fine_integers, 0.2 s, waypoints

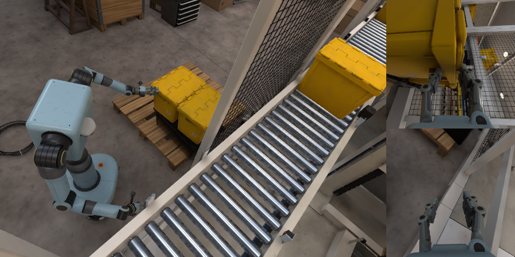R 454 -227 480, 46 52 -72, 88 -20 42, 55. L 469 612 699, 99 16 -5, 6 -7 100, 38. Camera 489 -727 2077, 16 58 -80, 98 -1 19
45415,-22731,48014,-20886,-19398,-11429,5480,46876,61236,69891,12251,13285,13563,3813

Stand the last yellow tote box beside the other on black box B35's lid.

45331,-22761,48027,-20880,-19393,-11443,5479,46771,61139,70001,12268,13249,13562,0
